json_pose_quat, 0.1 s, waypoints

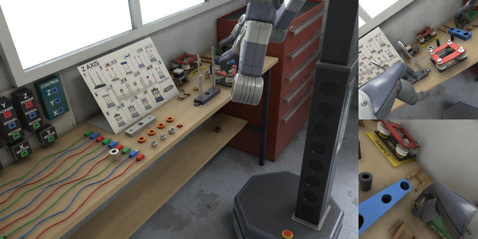R 576 -368 15, 1 0 -100, 95 31 1, 5, tips 15 31 124, 16 59 125, 6 44 69, -10 41 61, -21 40 55. L 293 45 131, -1 -18 -98, -100 4 0, 18, tips 15 -24 124, 15 -70 126, 6 -44 74, -10 -40 66, -21 -39 59. Base. Camera -366 1196 698, 56 -65 -51, -79 -61 -8
{"right": {"position": [0.576, -0.368, 0.015], "rotation": [0.004, 0.587, 0.810, 0.003], "gripper": 0.005, "thumb": [0.015, 0.031, 0.124], "index": [0.016, 0.059, 0.125], "middle": [0.006, 0.044, 0.069], "ring": [-0.010, 0.041, 0.061], "little": [-0.021, 0.040, 0.055]}, "left": {"position": [0.293, 0.045, 0.131], "rotation": [0.065, 0.689, -0.719, 0.060], "gripper": 0.018, "thumb": [0.015, -0.024, 0.124], "index": [0.015, -0.070, 0.126], "middle": [0.006, -0.044, 0.074], "ring": [-0.010, -0.040, 0.066], "little": [-0.021, -0.039, 0.059]}, "base": [0.000, 0.000, 0.000]}

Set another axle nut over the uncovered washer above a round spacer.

{"right": {"position": [0.573, -0.365, 0.020], "gripper": 0.000, "thumb": [0.016, 0.042, 0.121], "index": [0.018, 0.050, 0.122], "middle": [0.006, 0.044, 0.067], "ring": [-0.010, 0.041, 0.059], "little": [-0.020, 0.040, 0.055]}, "left": {"position": [0.293, 0.045, 0.132], "rotation": [0.063, 0.689, -0.719, 0.059], "index": [0.015, -0.069, 0.126], "middle": [0.006, -0.044, 0.075]}}
